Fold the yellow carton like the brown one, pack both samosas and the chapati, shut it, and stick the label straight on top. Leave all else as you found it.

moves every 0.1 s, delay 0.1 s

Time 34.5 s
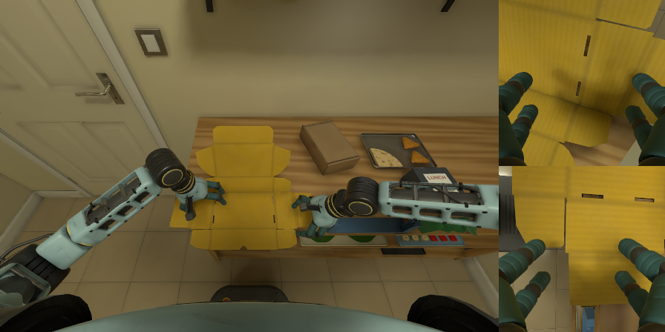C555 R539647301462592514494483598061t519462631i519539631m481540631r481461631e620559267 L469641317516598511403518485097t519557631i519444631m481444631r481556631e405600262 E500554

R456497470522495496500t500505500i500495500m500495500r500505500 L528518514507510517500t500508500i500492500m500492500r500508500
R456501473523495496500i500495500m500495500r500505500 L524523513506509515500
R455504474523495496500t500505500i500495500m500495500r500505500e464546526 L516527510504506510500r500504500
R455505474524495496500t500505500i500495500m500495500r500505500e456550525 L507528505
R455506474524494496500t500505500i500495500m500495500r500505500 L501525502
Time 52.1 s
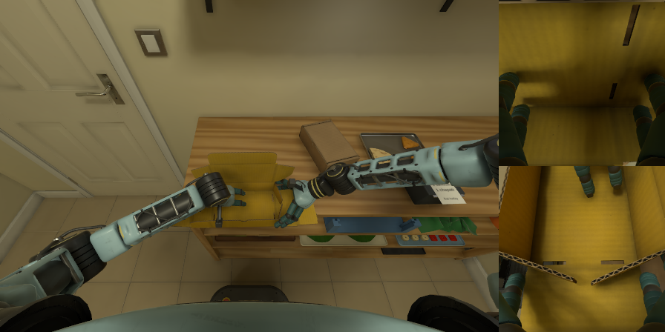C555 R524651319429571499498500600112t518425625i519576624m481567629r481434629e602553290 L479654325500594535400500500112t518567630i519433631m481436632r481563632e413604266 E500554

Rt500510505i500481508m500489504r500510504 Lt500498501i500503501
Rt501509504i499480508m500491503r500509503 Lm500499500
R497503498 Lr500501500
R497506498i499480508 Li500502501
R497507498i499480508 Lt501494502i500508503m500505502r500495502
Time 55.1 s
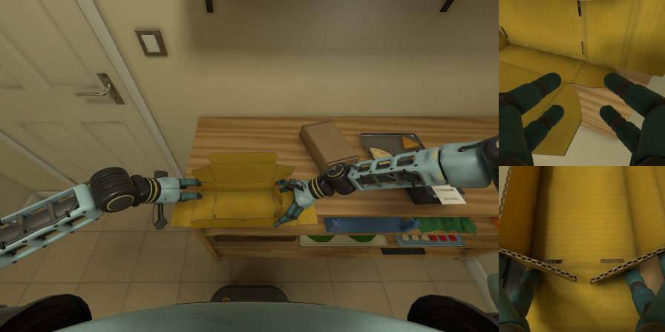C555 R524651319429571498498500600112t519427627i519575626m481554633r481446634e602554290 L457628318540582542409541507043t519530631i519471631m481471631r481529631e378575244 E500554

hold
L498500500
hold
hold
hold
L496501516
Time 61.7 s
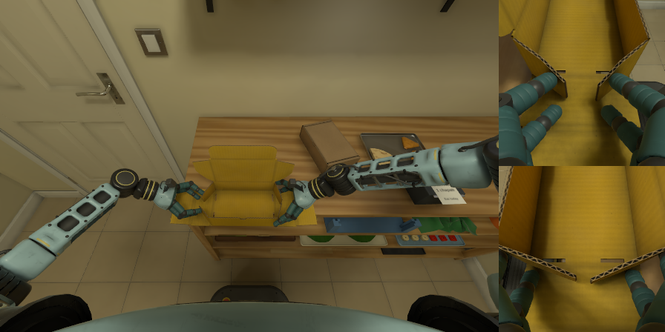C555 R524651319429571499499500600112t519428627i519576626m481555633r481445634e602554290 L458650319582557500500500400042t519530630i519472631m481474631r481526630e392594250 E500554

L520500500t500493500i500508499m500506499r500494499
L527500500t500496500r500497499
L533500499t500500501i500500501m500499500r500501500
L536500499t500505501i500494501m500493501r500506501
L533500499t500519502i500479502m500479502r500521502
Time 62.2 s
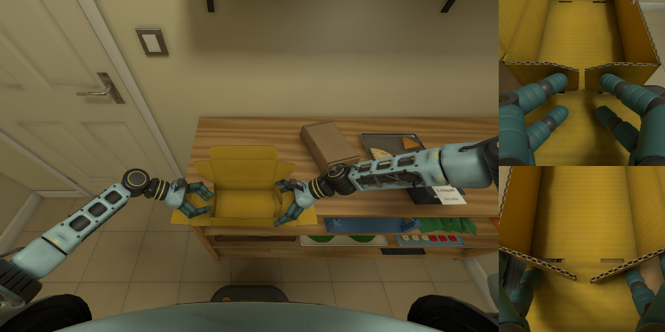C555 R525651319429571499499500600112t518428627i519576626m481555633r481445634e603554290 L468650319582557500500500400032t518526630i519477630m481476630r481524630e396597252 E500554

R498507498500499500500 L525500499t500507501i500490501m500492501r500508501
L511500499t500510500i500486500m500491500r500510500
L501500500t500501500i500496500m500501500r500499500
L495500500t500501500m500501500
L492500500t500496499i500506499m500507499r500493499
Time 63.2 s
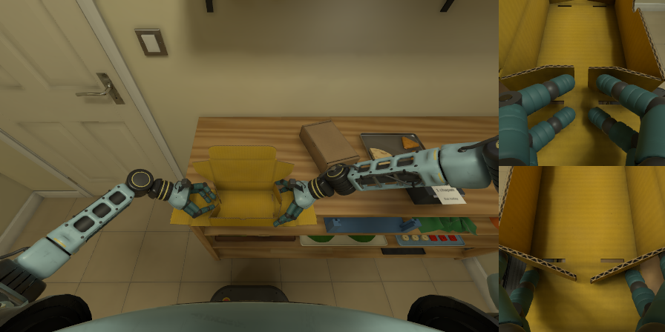C555 R524651319429570499499500600112t518428627i519576626m481555633r481445634e602554290 L464650319582557500500500400012t518518628i519490626m481490626r481510626e394596251 E500554

L454497500
L467497500t500510502i500484504
hold
L495500500500501500500
hold
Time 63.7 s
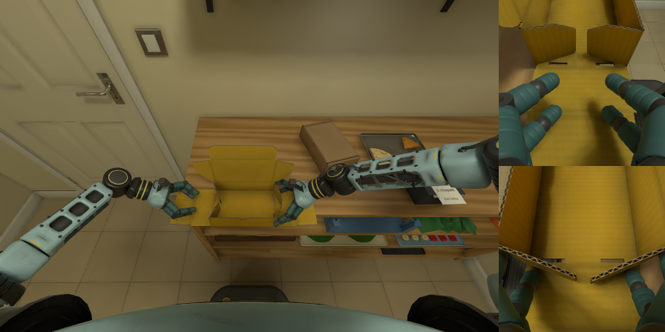C555 R524651319429571499499500600112t518428627i519576626m481555633r481445634e602554290 L452649319582557500500500400043t518530631i519471631m481471631r481530631e390593249 E500554

hold
hold
R500500500500500500500
hold
hold
hold
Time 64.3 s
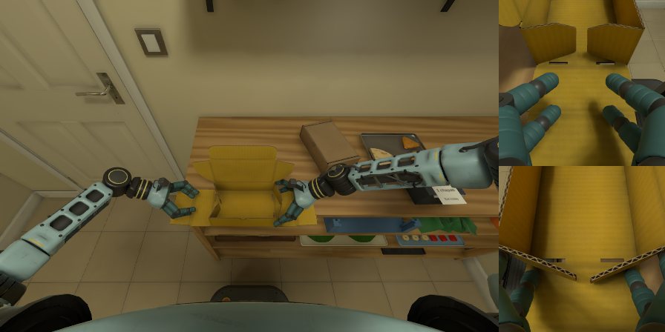C555 R524651319429570499499500600112t518428627i519575626m481554633r481446634e603554289 L452649319582557499499500400043t518530631i519471631m481470631r481530631e391593248 E500554

hold
R500504497 L500499498
R500507495500499499500 L500499498
L500499498
hold
R501507496
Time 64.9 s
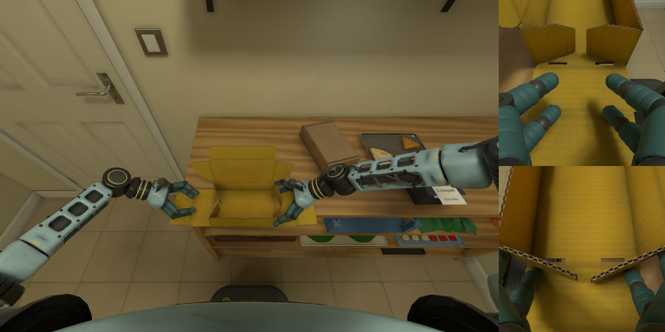C555 R524651318429571499499500600112t518428627i519576626m481555633r481447634e603554289 L452649319582557500499500400043t518530631i519471631m481470631r481530631e391592248 E500554

hold
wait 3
L502499499
hold
L502499499
hold
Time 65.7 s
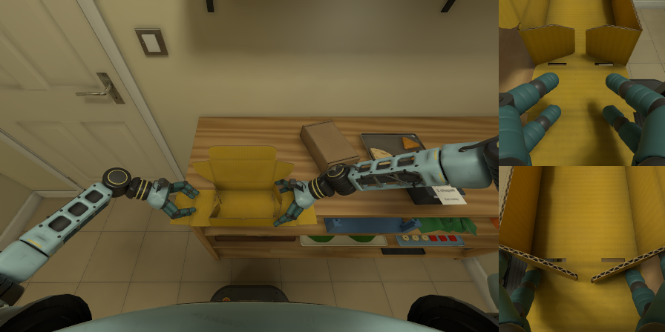C555 R524651319429571499499501600112t518428628i519576626m481555633r481447634e603554289 L453649318582557500499500400043t518530631i519471631m481470631r481530631e391592248 E500554

hold
Rt500516505i500470509m500488502r500511501 L495499495508502500500m500501500r500499500
Rt500523506i500460510m500477502r500522501 L489499491515504500500i500501500
Rt500523506i500459510m500476502r500523501 L484499487521506500500t500496499i500507499m500506499r500494499
Rt500523506 L483499485522506499500t501500500i500501500m500500501r500500501
R500508497t500521506i500461510m500481502r500518501 L483499485523507499500t500496499i500507498m500506499r500494499
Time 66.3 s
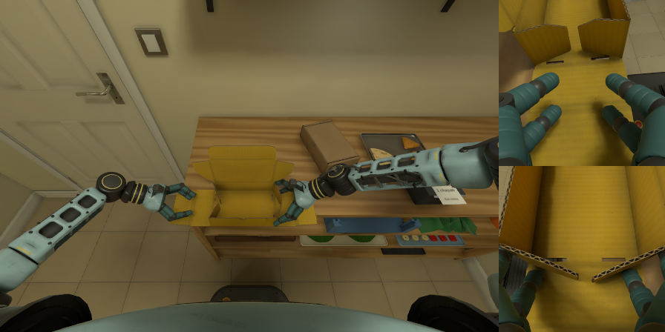C555 R525651319429571499499500600112t518431628i519576626m481551634r481451634e603554289 L448648315582556507494521402038t518528630i519474631m481473631r481527630e387590242 E500554

Rt500518506i500464510m500486502r500513502 L483499485523507499500t500500501i500499500m500500501r500500501
Rt500516506i500467510m500489502r500510502 L483499486523507500500
Rt500519506i500464510m500485502r500514502 L483499485522507500500i500499500m500499500r500500501
Rt500522506i500460510m500481501r500518501 L484499485522507499500t500499500i500499501r500501500
Ri500459510m500480501r500519501 L484499485523507499500i500501500m500502499r500498499
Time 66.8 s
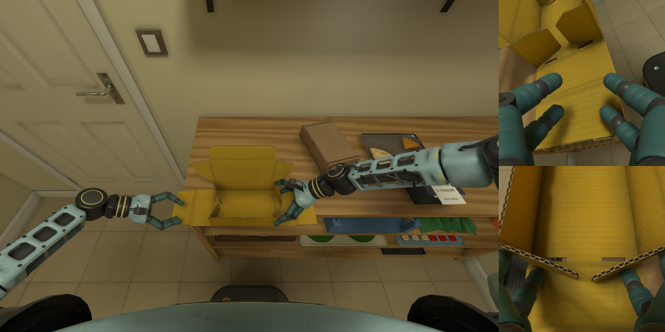C555 R525651319430571499499500600112t518430628i519576626m481551634r481451635e603553290 L441648310584552516486549414038t519528631i519474630m481474631r481526631e385587231 E500554

L483499485523507499500i500500501m500501500r500500499
Rt500522506 L483500485523507500500i500501500r500499500
L483500486523506500500t500496499i500506499m500505499r500494499
L484502486523506499500t500499500i500501500m500500501r500500501e507505482
L486506487523507499500i500499500m500499500
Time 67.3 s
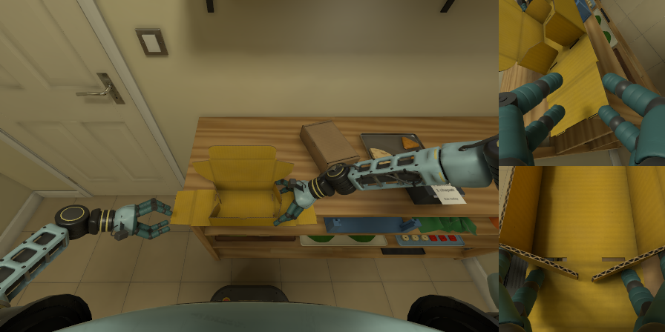C555 R525651319430571499498500600112t518430628i519576626m481551634r481451635e603553290 L433647304586545525479575438032t519525631i519477631m481476630r481523630e387588222 E500554

L487513488522507499500t500500501m500498501r500502501
L490524490522507500500i500499500r500501500
L493535492523507500500
L496544494523507500500
L499548496522506500500
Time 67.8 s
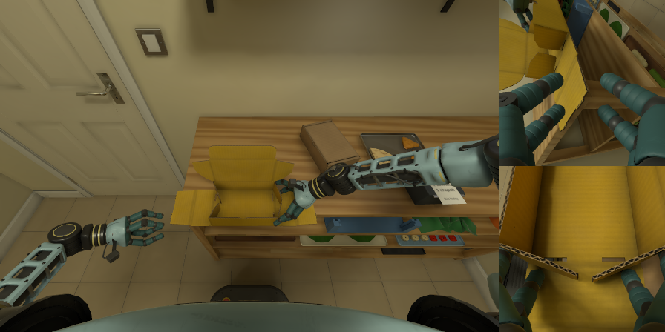C555 R525651319430571499498500600112t518430628i519576626m481550634r481451635e603553290 L428656299589534529475592469034t519525632i519475631m481474631r481525631e395597222 E500554

L508541499518505500500
L516530503513504501500
L522517506
L523505507503502501500
L515488506500504502500
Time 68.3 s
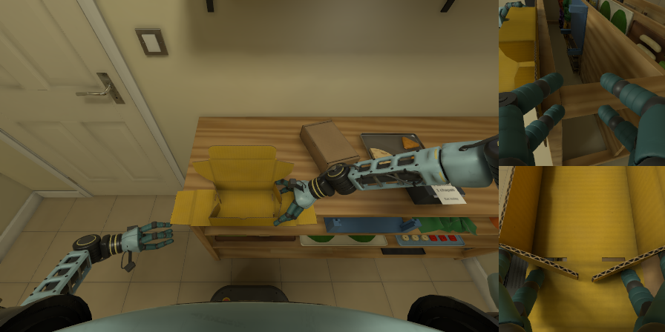C555 R525651319430571499498500600112t518430628i519576626m481550634r481451635e602553290 L433670300591527530474596491034t519525632i519475631m481474631r481525631e404606229 E500554

L505472504499508503500e484487497
L499463502499514505500e475480501
L499460502499518507500
L504459503499520508500m500500499
L508459504499520509500i500501500m500501499r500499500
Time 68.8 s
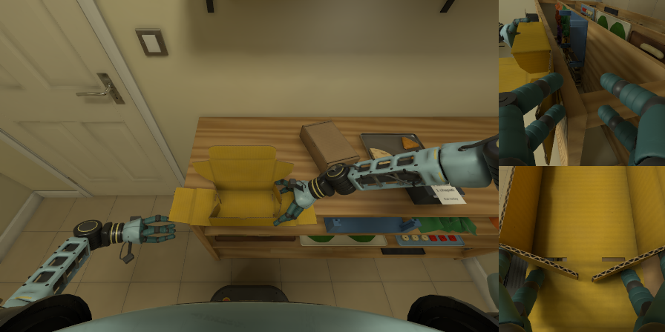C555 R525651319430571499498500600112t518430628i519576626m481550634r481451635e603553290 L435658301593534514466594495034t519525632i519475631m481475631r481525631e395599230 E500554

L514461505499518509500
R500508497 L518463507500515509500t500498499
R500504497 L523467512500510509500t500499499m500499501r500499500
R499501497t500517505i500469509m500485501r500515501 L526472517501505508500
R498499498t500505502i500490505m500496501r500504501 L525478518501502507500
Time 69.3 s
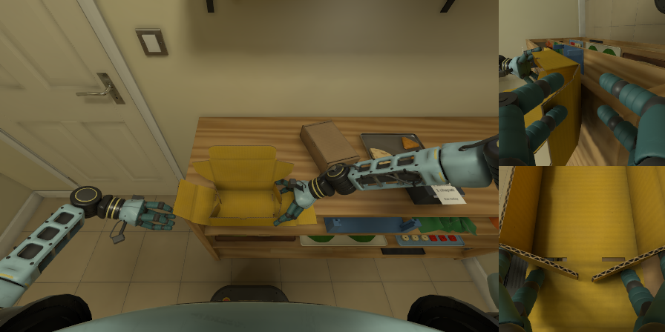C555 R525651319430571498498501600112t518430628i519576626m481549634r481453635e603553290 L442643304588547493453588503032t519524631i519476631m481477631r481524631e390593236 E500554

R496499499501501501500t500499499i500501499m500503500r500496500 L523484515501500506500m500500501r500499500
R496499499t500497498i500503497m500506500r500493500 L520487513501499506500t500497500i500506499m500505499r500494499
R497499499t500496497i500505496m500508500r500491499 L520490512501499505500t500493498i500511497m500510497r500488497
Rt500482489i500515489m500534485r500465485 L521491512501497505500t500500501i500500501m500498500r500501500
Rt501481488i500514490m500538480r500467485 L522493512500495505500t500501501i500497501r500503501
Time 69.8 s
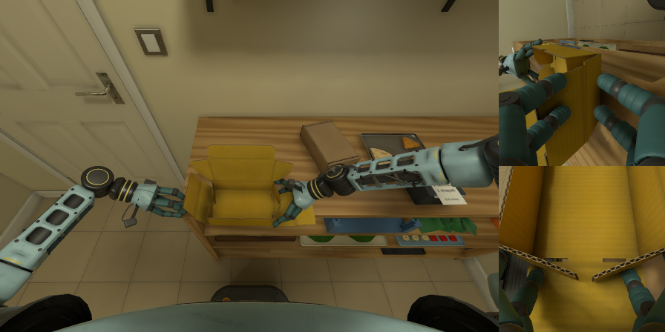C555 R523650318429571500499500600112t518425625i519581622m481555634r481447635e602553289 L451636311583555493445584504021t519519630i519482629m481485629r481517630e390593241 E500554

R501499499500500500500t501483488i500512491m500527484 L522494512500494505500m500491502
Rt500497498i500509493m500510494 L522495511501493505500t500501500i500497501m500493502
Rt500505503i500499501m500501499r500495496 L515497507
R500500499t500505504i500492507m500493505r500505503 Li500498501
Rt500509507i500481514m500481510r500526512 L503499500500499501500
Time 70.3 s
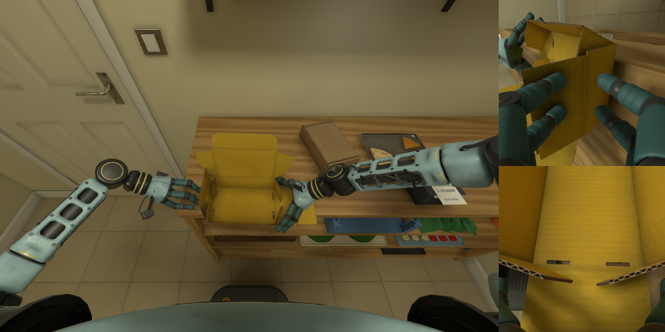C555 R523650318429571500500500600112t519412618i519594613m481585619r481417620e602553289 L459634316580561500439580500028t519522631i519478631m481476631r481522631e391595243 E500554

Rt500515509i500472516m500470512r500538513 L501500499i500498500m500500501
Rt500512507i500480511m500477509r500530509 Lm500502500
Rt500511504i500480507m500484505r500519505
Rt500515506i500481507m500488505r500512501 Lm500502499
Rt500510505i500488505m500496503r500503500
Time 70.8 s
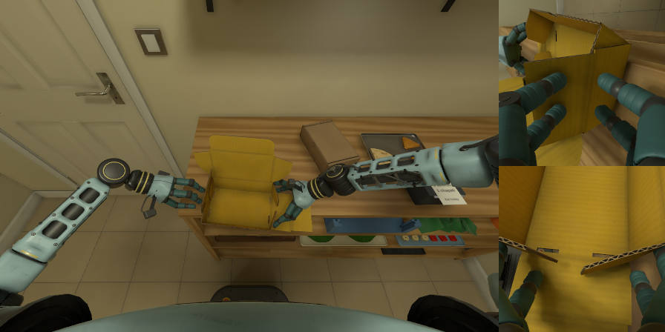C555 R523650318429571500500500600112t518428627i519569628m481556632r481453634e602553289 L459634316579561500439579500028t519522631i519478631m481477632r481522631e391595243 E500554

Rt500509504i500489504m500500501r500500498 L500501498
Rt500506502i500494502m500499498r500500497 Li500497501
Rt500504502i500497501m500500498r500499498
Rt500501501i500499500m500501498r500497499
Rt500499500i500501500m500503499
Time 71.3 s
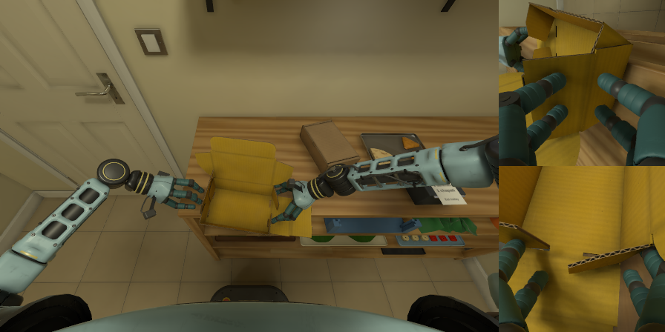C555 R523650318429571500500500600104t518439632i519560632m481552633r481456632e602553289 L459635316579561500439579500029t519522631i519478631m481478631r481522631e391595243 E500554

Rm500503499r500496500 Li500498501
Rt500498499i500501500m500503499
R501499501i500501500m500503500r500496500 L495500499500504499500
R504499503t500497499i500503499m500507499r500490499 L485502500500511498500
R509498505t500491497i500509497m500514497r500480497 L474504502500517496500t500501500m500499500r500501500
R515498504t500489495i500512494m500516494r500477494 L465506503499519494500
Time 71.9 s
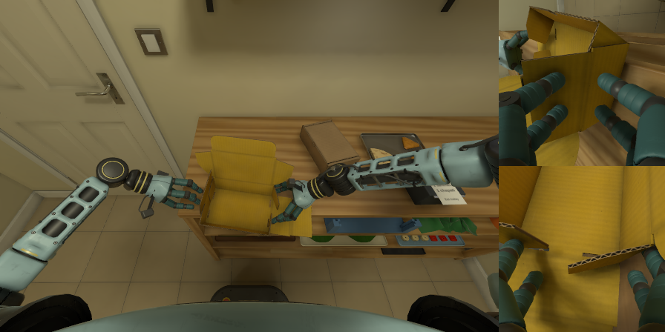C555 R524650319429571500499500600111t518436631i519563632m481560632r481446632e603553289 L456635316580560494440580504030t519522631i519476632m481478631r481522631e392595246 E500554

R519499500t500492497i500509496m500511496r500484496 L460509498499515492500t500501500i500498500m500499500r500502500
R520500494501500500500t500488492i500514491m500515491r500483491 L457515489498509490500t500501500m500499500
R519501489502500500500t500493495i500508494m500509494r500490494 L457522481498503489500t500501500i500499499m500498500r500502500
R517502485503500500500t500484489i500517489m500517489r500482489 L459529479498498489500t500501500
R513503486503500500500 L460527485498495491500t500502500m500498500r500502500
